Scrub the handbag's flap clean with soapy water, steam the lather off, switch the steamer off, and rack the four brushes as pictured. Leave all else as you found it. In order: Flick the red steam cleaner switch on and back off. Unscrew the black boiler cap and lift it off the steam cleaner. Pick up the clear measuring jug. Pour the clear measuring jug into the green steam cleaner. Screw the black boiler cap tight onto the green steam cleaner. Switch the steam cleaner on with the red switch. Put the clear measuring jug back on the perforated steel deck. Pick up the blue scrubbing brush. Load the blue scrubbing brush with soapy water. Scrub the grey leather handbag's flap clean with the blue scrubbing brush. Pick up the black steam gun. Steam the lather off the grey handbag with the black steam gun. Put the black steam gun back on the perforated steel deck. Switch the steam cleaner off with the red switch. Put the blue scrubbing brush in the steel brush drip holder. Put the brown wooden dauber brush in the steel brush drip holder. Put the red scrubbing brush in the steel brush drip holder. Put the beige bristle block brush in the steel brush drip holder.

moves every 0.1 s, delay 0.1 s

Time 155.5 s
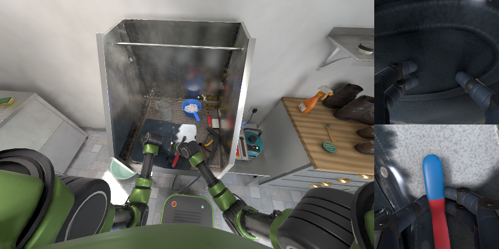C555 R495703335497598521592511462013t500484645i512516645m488514645e559659243 L443703356504594534402497520053t500536645i512465646m488468646e449659248 E505555

R555501482500499500500
R536501477500496499500
R514500475500495499500
R488500481500495499500
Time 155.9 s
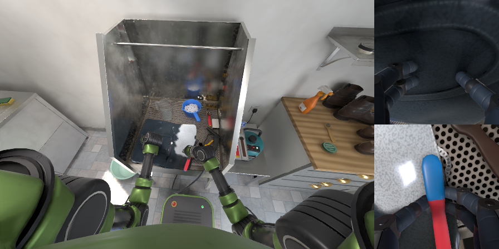C555 R510703329497598521593511464013t500484645i512516645m488514645e564658232 L442702356504594534402497520053t500536645i512466646m488468646e449659248 E505555

R467500491500496500500t500523490i500478490m500482492
R450500503t500517493i500482492m500486494
R440500509
R438499509
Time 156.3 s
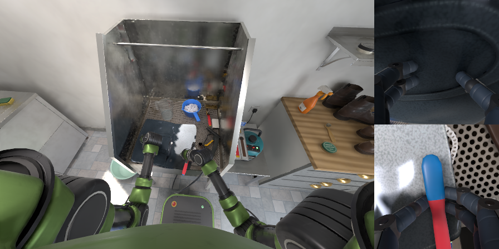C555 R500703327496598521594510468014t500484645i512516645m488514645e562658238 L442702356504594534402497520053t500536646i512466646m488468646e449659248 E505555

R443499505500499500500
R459499493500496500500t500518493m500485494
R479500482500494500500t500521491i500479490m500482492
R505501477t500523489i500477489m500480491
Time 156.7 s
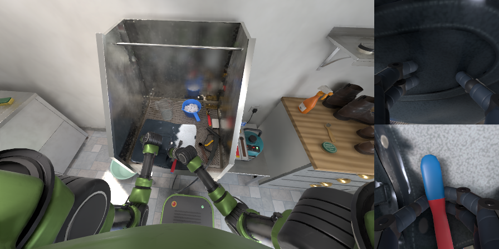C555 R482702326496598521595510472013t500485644i512516645m488514645e557659245 L443703356504594534402497520053t500536646i512465646m488468646e449659248 E505555

R529503477500497501500t500525488i500476488m500479490
R550503481
R563503483500499500500
R565502483
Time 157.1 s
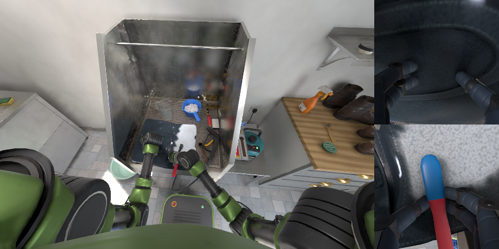C555 R492703321495598521596511474013t500485644i512516645m488514645e565658235 L443702356504594534402497520053t500536645i512465646m488468646e449659248 E505555

R558501481500498499500
R537500477500497500500
R513500475500496500500
R485500481t500522490i500478489m500481491
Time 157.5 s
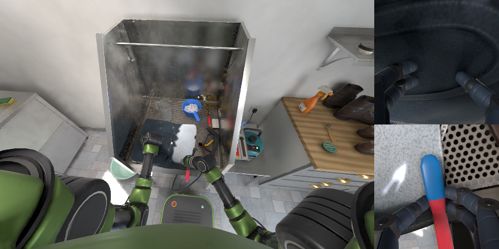C555 R508703314494598521597511477013t500485644i512516645m488514645e570656222 L442702356504594534402497520053t500536646i512466646m488468646e449659248 E505555

R464500492t500516494i500482492m500485494
R446500504
R435500510m500486494
R432499510
